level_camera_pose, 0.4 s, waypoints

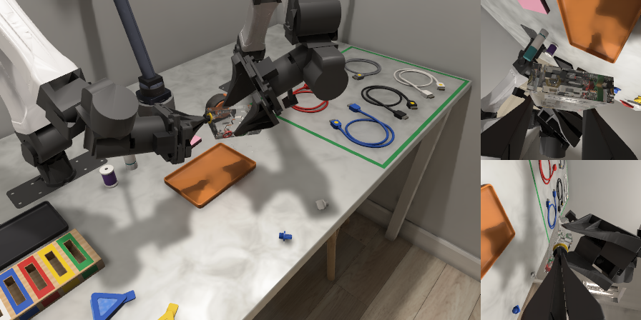R -84 360 544, 84 24 49, 13 -96 26, 3. L -20 376 568, -87 46 -20, 39 37 -84, 60. Camera 513, -1 64 76, 100 2 0
R479590386584524549513404526003 L495594392413546480539537416060

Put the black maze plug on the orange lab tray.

R479590386584524549479432570000 L495594392413546480539537416049
